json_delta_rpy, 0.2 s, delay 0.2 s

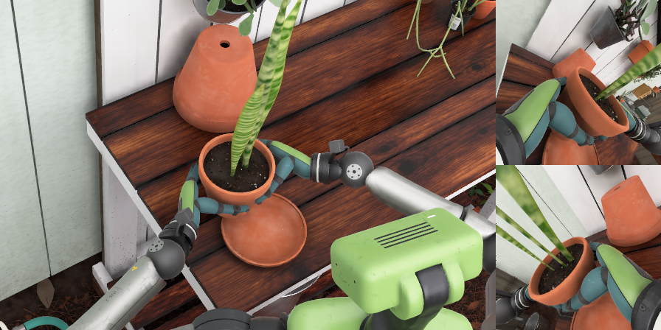R 504 179 131, -48 82 -30, 86 50 0, 96, tips 13 -14 122, 20 116 116, 3 112 124, -13 109 121, -28 107 101. L 484 207 120, 49 -86 -17, -87 -50 1, 96, tips 13 11 122, 19 -118 116, 2 -114 121, -14 -111 119, -28 -110 99. Camera -432 336 1493, 57 -10 -81, 1 -99 13

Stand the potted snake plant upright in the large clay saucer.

{"right": {"position": {"x": -14.4, "y": -22.2, "z": -0.5}, "rotation": {"roll": -0.1, "pitch": 0.0, "yaw": -1.7}, "thumb": {"thumb_x": 1.0, "thumb_y": -1.7, "thumb_z": 0.1}, "ring": {"ring_x": 0.0, "ring_y": 1.6, "ring_z": -0.7}}, "left": {"position": {"x": -13.8, "y": -21.1, "z": 0.5}, "rotation": {"roll": -0.1, "pitch": -0.4, "yaw": -1.5}}}
